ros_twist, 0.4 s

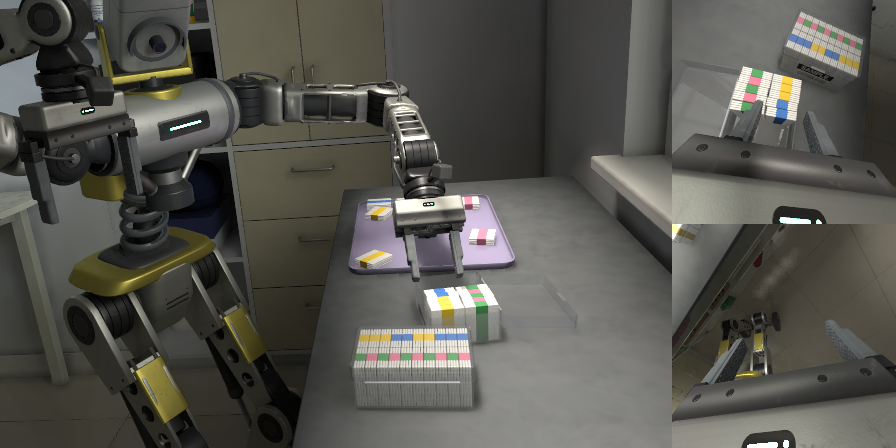R 316 -342 308, 0 0 -100, 0 -100 0, 110. L 562 67 91, 42 -56 -71, -80 -60 0, 57. Base. Camera 1012 -797 518, -56 76 -33, 82 57 -8

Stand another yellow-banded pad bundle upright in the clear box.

right_twist: {linear: {x: 0.000, y: 0.000, z: 0.000}, angular: {x: 0.00, y: 0.00, z: 0.00}}
right_gripper: {position: 0.110}
left_twist: {linear: {x: -0.051, y: 0.041, z: 0.048}, angular: {x: -0.10, y: 0.42, z: 0.40}}
left_gripper: {position: 0.057}
cmd_vel: {linear: {x: 0.000, y: 0.000}, angular: {z: 0.000}}
